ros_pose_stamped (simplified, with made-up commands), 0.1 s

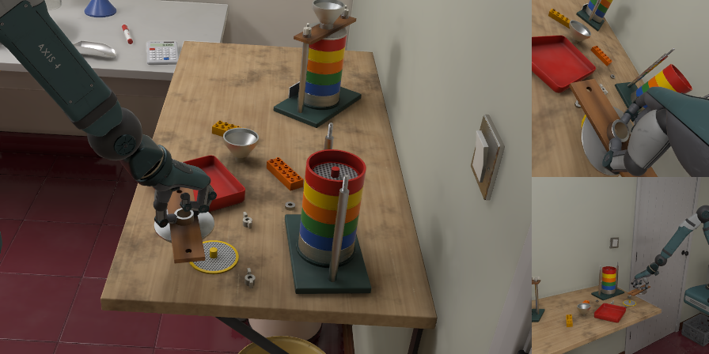R 386 323 107, 0 0 -100, 73 68 0, 15, tips 17 25 107, 17 67 108, 6 44 63. Base. Camera 654 -562 815, -13 82 -55, 98 19 5
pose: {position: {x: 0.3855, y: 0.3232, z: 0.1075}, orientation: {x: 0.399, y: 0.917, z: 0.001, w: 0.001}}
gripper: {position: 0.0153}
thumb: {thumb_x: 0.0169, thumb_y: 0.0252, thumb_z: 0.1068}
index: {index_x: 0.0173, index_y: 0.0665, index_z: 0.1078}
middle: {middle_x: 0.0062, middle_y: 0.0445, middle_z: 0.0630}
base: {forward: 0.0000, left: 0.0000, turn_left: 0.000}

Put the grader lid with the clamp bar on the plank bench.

pose: {position: {x: 0.3493, y: 0.3092, z: 0.0709}, orientation: {x: 0.383, y: 0.924, z: -0.001, w: 0.000}}
gripper: {position: 0.0005}
thumb: {thumb_x: 0.0168, thumb_y: 0.0297, thumb_z: 0.1045}
index: {index_x: 0.0183, index_y: 0.0598, index_z: 0.1048}
middle: {middle_x: 0.0062, middle_y: 0.0445, middle_z: 0.0629}
